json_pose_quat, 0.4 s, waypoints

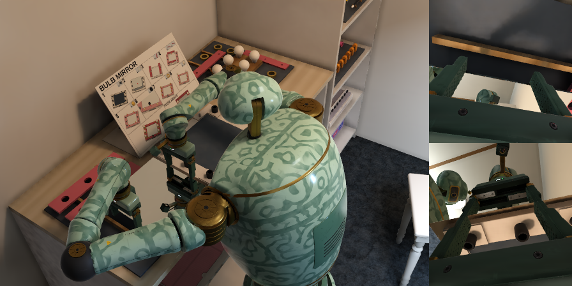R 438 11 853, -1 1 -100, 100 2 -1, 90. L 431 269 853, 1 0 -100, 100 2 1, 90. Base. Camera -413 806 2029, 48 -55 -68, -78 -62 -5
{"right": {"position": [0.438, 0.011, 0.853], "rotation": [0.006, -0.701, -0.713, 0.000], "gripper": 0.090}, "left": {"position": [0.431, 0.269, 0.853], "rotation": [0.002, 0.701, 0.714, 0.003], "gripper": 0.090}, "base": [0.000, 0.000, 0.000]}

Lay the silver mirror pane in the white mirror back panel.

{"right": {"position": [0.444, -0.065, 0.855], "rotation": [0.015, -0.700, -0.714, -0.009]}, "left": {"position": [0.437, 0.180, 0.855], "rotation": [0.013, 0.701, 0.713, -0.009]}}
